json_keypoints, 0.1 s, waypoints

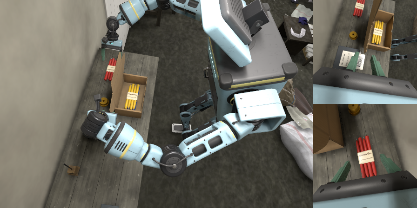R 615 -253 77, 9 52 -85, 98 -17 0, 88. L 594 158 202, -9 -55 -83, -99 17 0, 35. Base. Camera 472 516 1022, -11 -44 -89, -99 4 10
{"right": {"points": [604.1, -315.5, 179.5, 561.5, -244.1, 77.5, 668.1, -262.8, 77.3]}, "left": {"points": [604.8, 224.6, 301.3, 566.3, 162.9, 202.0, 620.9, 153.7, 202.0]}, "base": [0.0, 0.0, 0.000]}

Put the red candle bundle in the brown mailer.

{"right": {"points": [605.7, -300.5, 133.1, 563.4, -229.0, 31.1, 669.9, -247.9, 31.0]}, "left": {"points": [605.1, 224.7, 301.2, 566.6, 162.9, 201.9, 621.2, 153.9, 201.7]}}
